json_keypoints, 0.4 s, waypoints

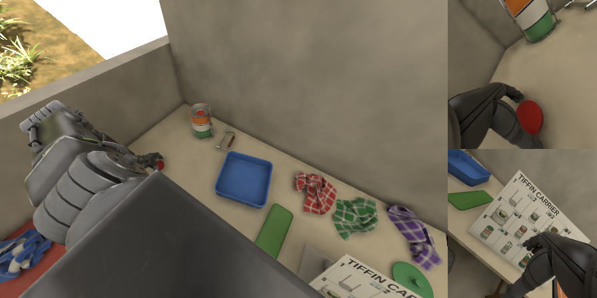R 59 -399 988, 0 0 -100, 100 0 0, 81, tips 13 -10 103, 18 89 104, 3 90 105, -11 90 102, -24 88 86. L 232 572 814, 0 0 -100, -83 -55 0, 78, tips 13 6 104, 20 -85 105, 5 -85 105, -8 -33 55, -18 -33 50. Base. Head 35 55. Camera 109 42 1543, 47 33 -82, 57 -82 0
{"right": {"points": [59.0, -399.4, 1107.9, 8.6, -399.5, 988.0, 109.2, -399.5, 987.9], "thumb": [12.5, -10.4, 103.3], "index": [17.7, 89.0, 104.3], "middle": [3.3, 89.6, 105.3], "ring": [-10.5, 89.9, 102.2], "little": [-23.7, 87.9, 85.8]}, "left": {"points": [231.8, 571.9, 933.6, 190.8, 544.5, 813.7, 272.5, 599.0, 813.5], "thumb": [12.9, 5.9, 104.1], "index": [20.0, -84.9, 105.2], "middle": [5.3, -84.8, 105.4], "ring": [-8.0, -33.4, 55.2], "little": [-18.0, -32.6, 50.4]}, "base": [0.0, 0.0, 0.000], "head": [0.610, 0.960]}

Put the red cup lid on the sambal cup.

{"right": {"points": [58.9, -399.8, 1107.8, 8.4, -399.7, 987.9, 109.0, -399.7, 987.8]}, "left": {"points": [231.3, 571.7, 929.0, 190.3, 544.3, 809.0, 272.0, 598.8, 808.9], "thumb": [12.8, 5.8, 104.1], "index": [20.1, -84.9, 105.2], "middle": [5.4, -84.3, 105.3], "little": [-17.8, -32.7, 50.0]}, "base": [0.1, 0.0, 0.000]}
